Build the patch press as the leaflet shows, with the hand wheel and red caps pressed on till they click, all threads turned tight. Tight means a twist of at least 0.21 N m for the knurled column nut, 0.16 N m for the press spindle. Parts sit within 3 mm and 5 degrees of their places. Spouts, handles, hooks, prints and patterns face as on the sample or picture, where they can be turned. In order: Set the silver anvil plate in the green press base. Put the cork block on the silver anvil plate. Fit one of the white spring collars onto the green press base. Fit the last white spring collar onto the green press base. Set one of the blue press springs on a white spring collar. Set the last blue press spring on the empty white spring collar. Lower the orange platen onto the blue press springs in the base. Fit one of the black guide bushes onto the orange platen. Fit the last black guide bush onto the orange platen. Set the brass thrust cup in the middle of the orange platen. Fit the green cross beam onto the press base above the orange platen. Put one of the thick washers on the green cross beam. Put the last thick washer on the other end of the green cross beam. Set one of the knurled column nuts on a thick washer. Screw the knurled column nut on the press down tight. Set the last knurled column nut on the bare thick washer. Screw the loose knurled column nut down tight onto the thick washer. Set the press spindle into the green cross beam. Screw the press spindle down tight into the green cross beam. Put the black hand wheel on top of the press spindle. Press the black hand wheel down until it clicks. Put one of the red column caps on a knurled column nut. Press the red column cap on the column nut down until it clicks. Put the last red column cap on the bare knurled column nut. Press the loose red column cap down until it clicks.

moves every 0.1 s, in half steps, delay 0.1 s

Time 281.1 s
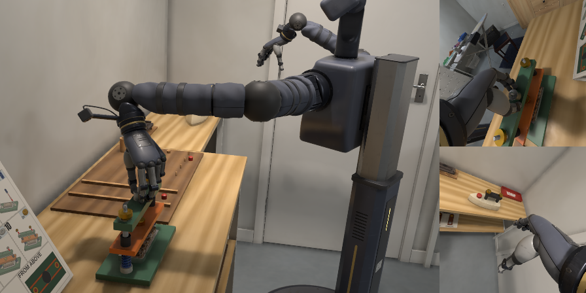C519 R562583762500600500424500565096t515488623i521606624m504606625r487607622l472604602e653570747 L460613493499600500441500581029t515475625i523431626m506431626r490460566l478461560e526560508

Lt500495500i500507500m500506500
Lt500500499i500507499m500506499
Lt500497499i500503499m500502499
Lt500492498i500504498m500503498r500500499l500500499
Lt501487497i499505498m500504498r500500497l501500497
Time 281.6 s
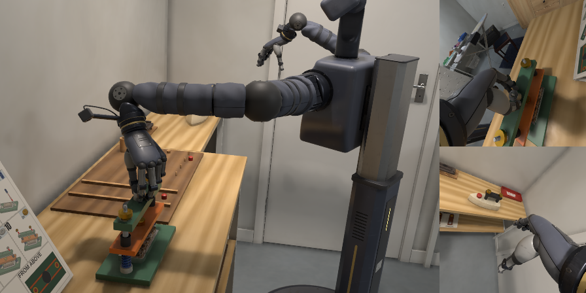C519 R562583762500600500424500565096t515488623i521606624m504606625r487607622l472604602e653570747 L461613493499600500441500581023t515474624i524437626m506436626r490460566l478461560e526560508

Lt501486497i499506498m500505498
L500500500500522500500r500500497e513476498
L500500500500560500500t501488497i499507498r500500497l501500497e541442494
L500498500500588500500m500506498
L500498500500598500500r500500497
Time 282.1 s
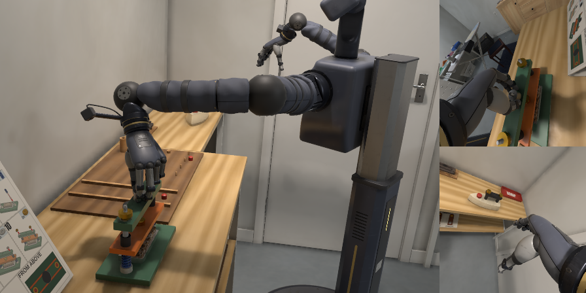C519 R562583762500600500424500565096t515488623i521606624m504606625r487607622l472604602e653570747 L460613493500600500467500594021t515472624i524436625m506436625r491460562l479461556e533552506

L501498499500600500500r500500497l500500498
L500498500500600500500
L500498500500598500500e585502483
L500498500501598501500r499499498l500499498
L500500500500596503500
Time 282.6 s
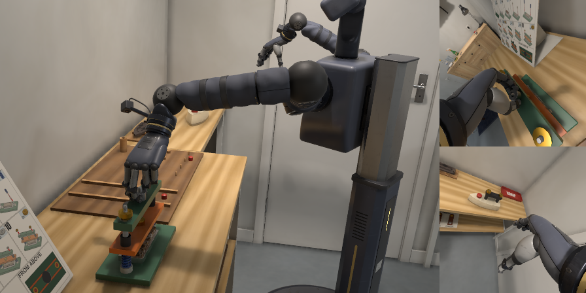C519 R562583762500600500424500565096t515488623i521606624m504606625r487607622l472604602e654569747 L460613493501600500555500584021t516472624i524436625m506436625r491460558l479461553e555549502

L500498500499590501500e556526491
L500498500500584500500
L500498500500580500500r500498499l500499499
L500498500500578500500
L500498500500580500500e494574489
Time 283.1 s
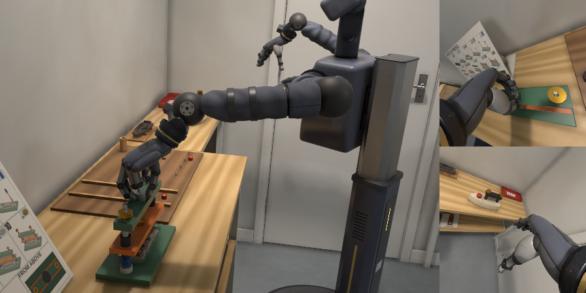C519 R562583762500600500424500565096t515488623i521606624m504606625r487607622l472604602e654570747 L461613493500600500598500519021t516472624i524436625m506436626r490458556l478459551e564558500

L500498500500584500500
L500500500500588500500t497488497l500499500
L500500500499594501500
L500498500499598501500t492489497m501504498
L500500497500600500500
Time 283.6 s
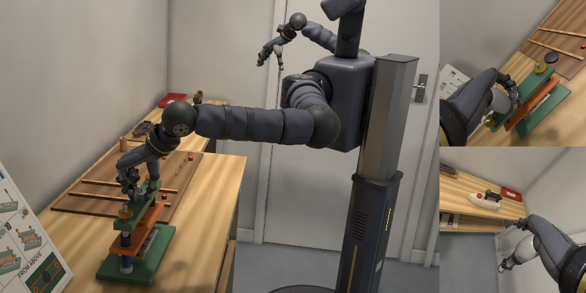C519 R562583762500600500424500565096t515488623i521606624m504606625r487607622l472604602e654570747 L461613493500600500582500443019t521471624i524437625m506437625r490457556l478458551e551573499

L500500497499590499500e405490519
L499500499499554499500t489490497
hold
hold
hold
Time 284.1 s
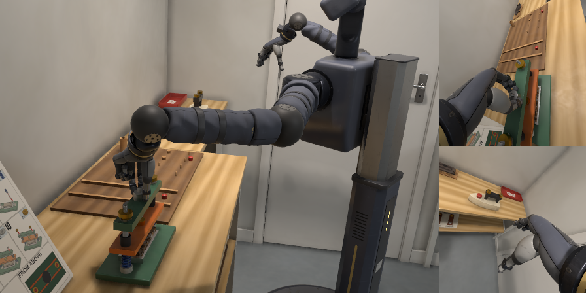C519 R562583762500600500424500565096t515488623i521606624m504606625r487607622l472604602e654570747 L461613493500600501544501410019t521471624i524438625m506436625r490457556l478458551e538572502

L500500500500500500500
hold
Li499504499
hold
Lt493492498i500502500m500504499
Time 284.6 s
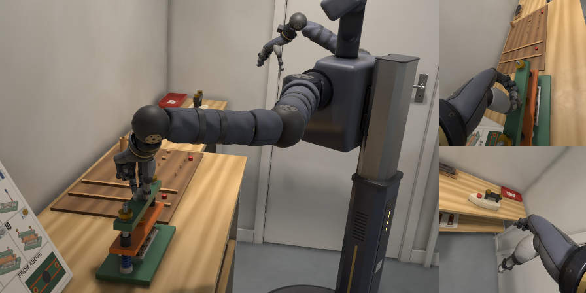C519 R562583762500600500424500565096t515488623i521606624m504606625r487607622l472604602e654569747 L461613494499600502544502410019t520471625i524438625m507436625r490457556l478458551e539573502

Lt498497500i500501500m500501500
Lt500501500i500499500m500499500
Lt500502500i500498500m500498500
L497502497t499503500i500496500m500497500
Lt499504500i500495500m500496500
Lt497508499i500490500m500493500r500501502l500502503
Lt496506499m500494500r500502506l500501503
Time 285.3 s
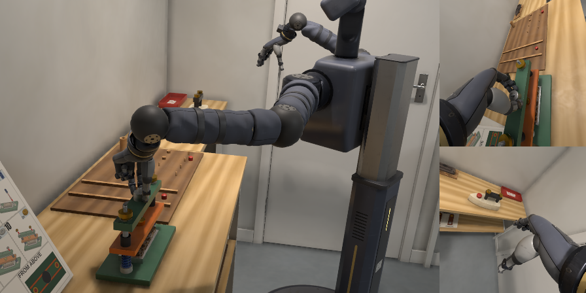C519 R562583762500600500424500565096t515488623i521606624m504606625r487607622l472604602e654569747 L461613493499600501544501410028t520476625i524434625m507432625r490457556l478458551e538572502

Lt496504500r500501505l501502505
Lt497501500m500498500r500501503l501501502
L500500500500494500500r500500502l501502504
L500500500499464499500r500500502
L500500497499430499500r500500502
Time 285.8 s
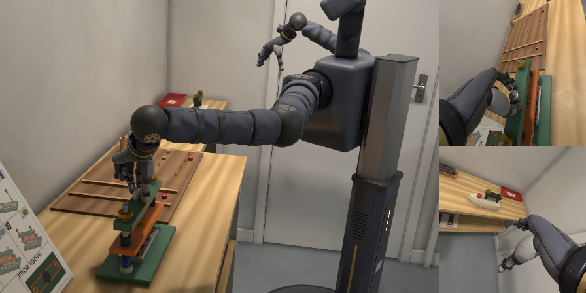C519 R562583762500600500424500565096t515488623i521606624m504606625r487607622l472604602e654569747 L460613494500600501548501412040t516481624i524426625m507426625r490459562l479461557e542572501

L503498497499414501500r500500502l500500502
L503498500499410501500r500500502
L500500503500410500500r500500502
L499500501501412501500
L499500501500416503500
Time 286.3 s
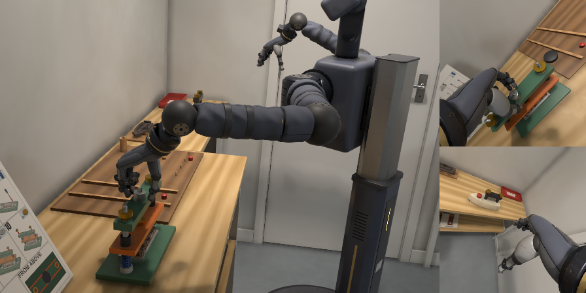C519 R562583762500600500424500565096t515488623i521606624m504606625r487607622l472604602e654569747 L461613493501600500596499473040t515481624i524426625m507426625r490459565l478461559e561565499

L500498500500422503500
L500498500501424501500
L499500501501424501500e482432517
L499502501501434501500e482472508
L497500500501462501500
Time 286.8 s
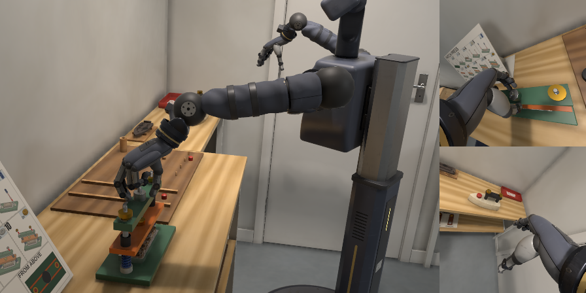C519 R562583762500600500424500565096t515488623i521606624m504606625r487607622l472604602e654569747 L461613493500600499591500542040t515481624i524426625m507426625r490459566l478461559e561548502

L499498499500486500500
hold
L501500499
Lt500495500i500505500m500505500
hold
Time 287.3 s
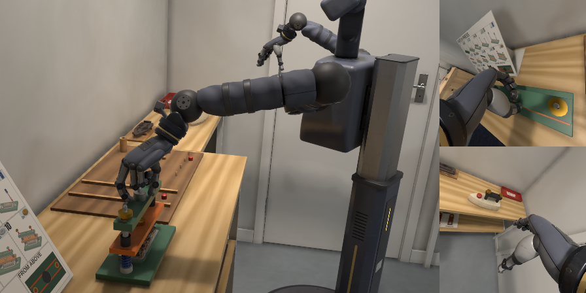C519 R562583762500600500424500565096t515488623i521606624m504606625r487607622l472604602e654570747 L460613493500600499586501552040t515481624i524426625m507426625r490459566l478461559e561547502

L500500500i500505500m500505500
Lt500496500i500505500m500506500
Lt499496500i500505500m500505500
Li500505500m500506500
Lt500496500i500505500m500506500
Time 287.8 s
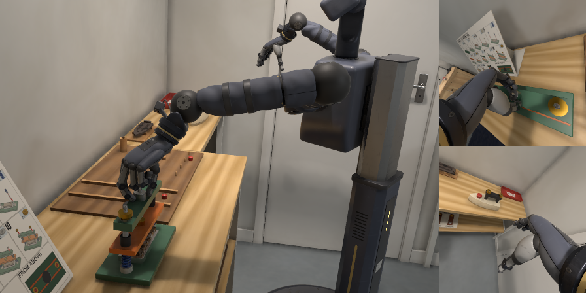C519 R562583762500600500424500565096t515488623i521606624m504606625r487607622l472604602e654570747 L460613493500600500586501552024t515474624i524435625m507435626r490459566l478461559e561548502

Lt500501500i500505500m500501500
Lt501492498i499504499m499504498
Lt502480494i498508497m499509495r500500497l501499498
Lt503471490i498512495m499513494
Lt502479494i499509497m500510496r500500497l501499497
L500500500500510500500r500500497
L500500500500538500500i498509497l500500498
